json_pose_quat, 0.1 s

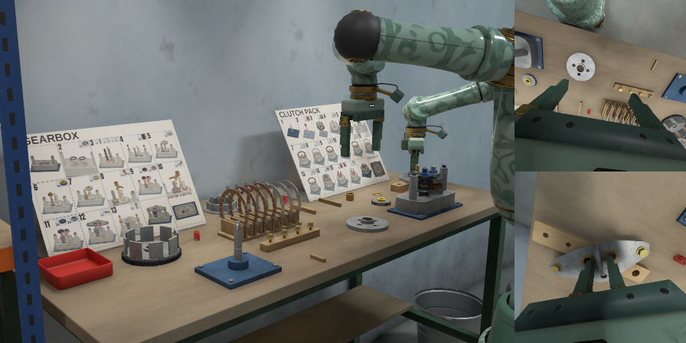R 560 -256 48, -1 0 -100, -61 80 1, 24. L 379 274 218, 1 0 -100, 0 100 0, 110. Base. Camera -457 1378 466, 72 -66 -22, -67 -74 0
{"right": {"position": [0.560, -0.256, 0.048], "rotation": [0.005, 0.320, -0.947, -0.002], "gripper": 0.024}, "left": {"position": [0.379, 0.274, 0.218], "rotation": [0.004, 0.000, 1.000, 0.001], "gripper": 0.110}, "base": [0.000, 0.000, 0.000]}

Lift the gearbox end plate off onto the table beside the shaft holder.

{"right": {"gripper": 0.026}}
